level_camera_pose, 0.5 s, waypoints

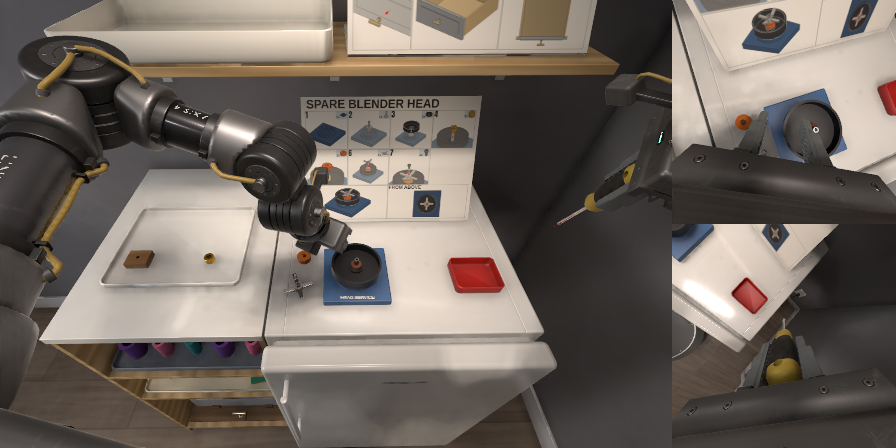R 377 277 327, 11 91 40, 48 -41 78, 33. L -9 485 417, 26 85 45, 87 0 -50, 44. Base. Head 12 46. Camera 589, 0 73 69, 100 0 0
R594569332511591540548459578033 L498621354526585545587500450044 B500500500 E500500

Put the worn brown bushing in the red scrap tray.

R594569332511591541548459578000 L511625348532584544581500441044 E499500
